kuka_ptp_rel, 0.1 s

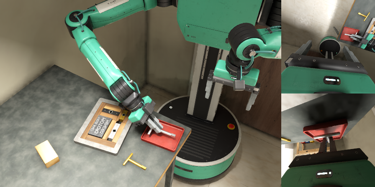R joints 77 43 -95 101 -70 42 -47, 578 -63 37, 1 71 -70, -100 3 1, 10. L joints 110 35 -92 95 108 -98 61, 587 152 298, 0 0 -100, 0 -100 0, 110. Torso joints 632. Camera 1234 162 929, -64 -29 -71, -41 91 -1

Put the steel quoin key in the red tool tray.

R: PTP_REL {A1 -0.74, A2 -0.03, A3 0.10, A4 -0.29, A5 0.06, A6 -0.49, A7 -0.78}
R: GRIP(0.0)
